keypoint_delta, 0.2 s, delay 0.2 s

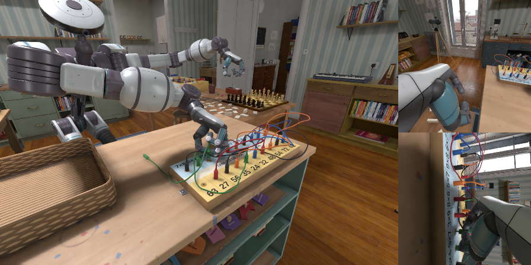R 28 311 510, -18 64 -75, 94 -10 -32, 0, tips 24 43 133, 28 69 136, 9 56 78. L 200 145 1121, -16 88 -45, -94 0 33, 11, tips 24 -36 133, 26 -81 135, 9 -54 93. Camera 372, -1 41 91, 100 2 0

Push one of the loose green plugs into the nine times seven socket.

R500507499495500502503500499t502510495i502489494m500500500 L500500500i500499500m500500500
